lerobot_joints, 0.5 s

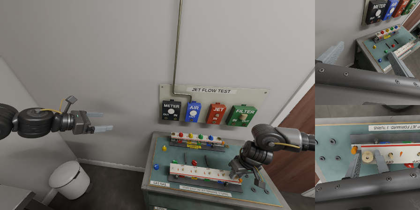R joints 94 75 -116 128 -71 -13 145, 334 -446 114, 0 0 -100, 7 100 0, 34. L joints 63 54 -37 125 -63 -5 -83, 535 181 387, 48 -73 -49, -83 -56 1, 110. Torso joints 800. Base. Camera 138 -12 716, 83 -11 -55, -14 -99 0
{"right_j1.pos": 93.5, "right_j2.pos": 74.6, "right_j3.pos": -116.4, "right_j4.pos": 127.7, "right_j5.pos": -70.9, "right_j6.pos": -13.3, "right_j7.pos": 144.6, "right_grip.pos": 31, "left_j1.pos": 62.8, "left_j2.pos": 53.6, "left_j3.pos": -37.4, "left_j4.pos": 125.4, "left_j5.pos": -63.2, "left_j6.pos": -4.5, "left_j7.pos": -82.7, "left_grip.pos": 100, "t1.pos": 799.6, "forward.pos": 0.0, "left.pos": 0.0, "turn_left.pos": 0.0}

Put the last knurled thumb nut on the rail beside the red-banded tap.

{"right_j1.pos": 96.2, "right_j2.pos": 75.1, "right_j3.pos": -113.8, "right_j4.pos": 122.6, "right_j5.pos": -73.3, "right_j6.pos": -9.1, "right_j7.pos": 140.8, "right_grip.pos": 29, "left_j1.pos": 62.9, "left_j2.pos": 53.5, "left_j3.pos": -37.5, "left_j4.pos": 125.3, "left_j5.pos": -63.2, "left_j6.pos": -4.5, "left_j7.pos": -82.8, "left_grip.pos": 100, "t1.pos": 799.5, "forward.pos": 0.0, "left.pos": 0.0, "turn_left.pos": 0.0}
